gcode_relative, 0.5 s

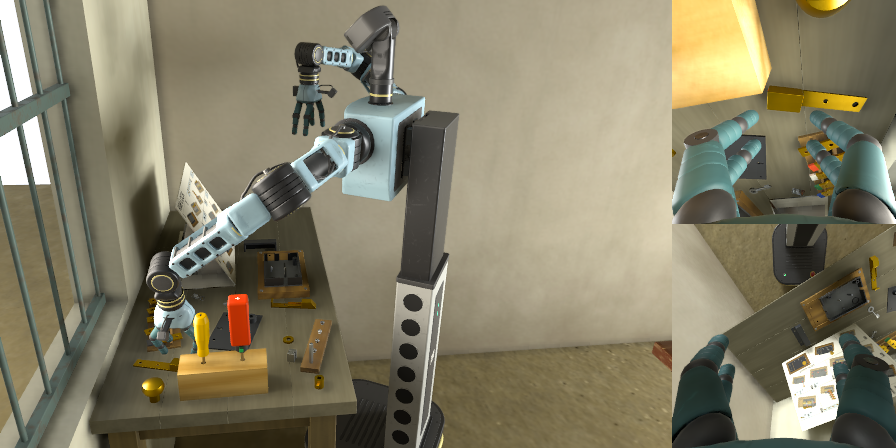R 324 -127 423, 0 0 -100, 0 100 0, 112, tips 19 -66 131, 19 66 131, -19 66 131, -19 -66 131. L 325 574 59, 7 -20 -98, 94 34 0, 53, tips 19 35 131, 19 -34 131, -19 -34 131, -19 34 131. Base. Camera -387 1404 830, 34 -85 -40, -92 -38 2

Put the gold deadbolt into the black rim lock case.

T2 G91 G1 X0.6 Y0.3 Z-13.0 A0.2 B0.0 C0.0 S53.0
